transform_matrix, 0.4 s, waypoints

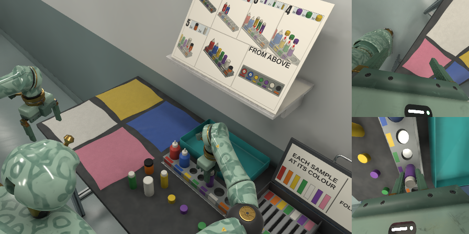R 618 -237 77, 0 0 -100, 94 -34 0, 27. L 438 331 221, 0 -1 -100, 100 0 0, 110. Base. Camera -45 -443 962, 67 35 -66, 46 -89 0
right matrix: 0.336 0.942 -0.003 0.618 0.942 -0.336 0.005 -0.237 0.004 -0.004 -1.000 0.077; gripper: 0.027
left matrix: 0.003 1.000 -0.002 0.438 1.000 -0.003 -0.008 0.331 -0.008 -0.002 -1.000 0.221; gripper: 0.110
base: 0.000 0.000 0.000

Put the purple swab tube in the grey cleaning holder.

right matrix: 0.329 0.944 -0.001 0.618 0.944 -0.329 -0.005 -0.238 -0.005 0.001 -1.000 0.072; gripper: 0.022
left matrix: -0.006 1.000 -0.001 0.438 1.000 0.006 -0.008 0.331 -0.008 -0.001 -1.000 0.221
